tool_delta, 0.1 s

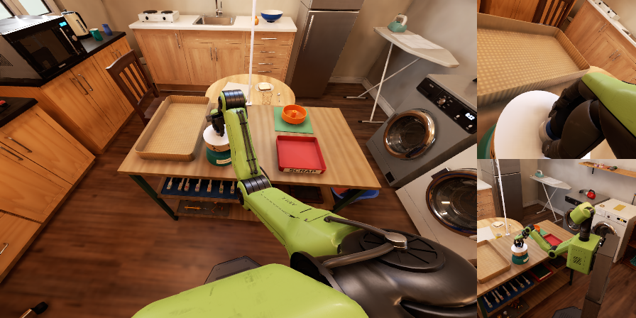R -83 474 528, 0 100 0, -48 0 88, 28, tips 16 25 124, 24 68 125, 6 67 125, -10 40 63. Base. Head -15 52. Camera 632, 0 79 62, 100 0 0

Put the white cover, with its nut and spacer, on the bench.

R500500493500500500485t502522494i499488497m500488496r500500498 B500500500 E500499
